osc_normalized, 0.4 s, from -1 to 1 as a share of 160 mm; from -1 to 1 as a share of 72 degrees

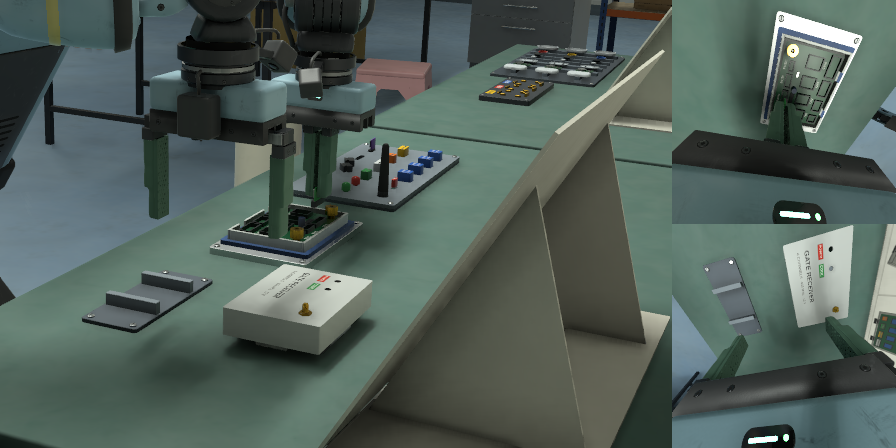R 610 -268 114, 1 0 -100, 100 5 1, 109. L 570 25 66, 0 -1 -100, -100 -5 0, 4. Base. Camera 1104 -1095 412, -39 87 -30, 90 43 5

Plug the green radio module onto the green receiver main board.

[0.000, 0.000, 0.000, 0.000, 0.000, 0.000, -0.99, 0.001, -0.003, -0.030, 0.000, 0.000, 0.000, 1.00, 0.000, 0.000, 0.000]
